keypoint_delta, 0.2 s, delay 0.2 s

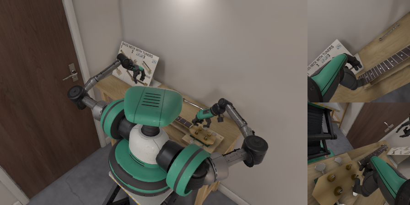R 287 956 879, 0 100 1, -97 0 25, 14, tips 17 27 107, 18 68 108, 6 44 74, -10 41 66, -21 39 60. L -101 811 1166, -1 100 -1, -68 -1 -73, 33, tips 15 -23 124, 23 -71 125, 6 -71 125, -10 -40 66, -21 -39 60. Base. Camera 1890, 0 65 76, 100 0 0

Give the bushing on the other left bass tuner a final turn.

R500526499505501500497501502t500500500i500500500m500500500r500500499l500500501 L501499498496500498502500504t500500500i500500499m500500500r500500500l500500500 B500500500
